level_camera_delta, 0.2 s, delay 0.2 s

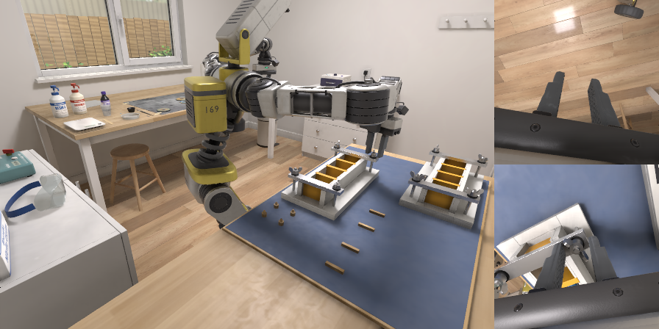R 423 348 848, 0 100 0, 58 0 -81, 32. L 86 252 1449, 0 100 0, -93 0 -37, 32. Base. Camera 452, 0 42 91, 100 -1 0

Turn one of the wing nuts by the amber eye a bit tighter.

R499482501500495500500 B500500500
